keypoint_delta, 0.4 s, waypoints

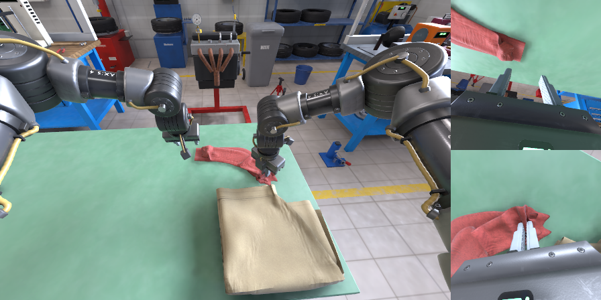R 157 530 409, 13 98 11, 65 0 -76, 5. L -144 436 480, -4 87 49, -100 0 -7, 58. Base. Head 0 45. Camera 1348, 0 71 71, 100 0 0

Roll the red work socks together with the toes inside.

R501502499504500496498500503 L482467489507508487498508486
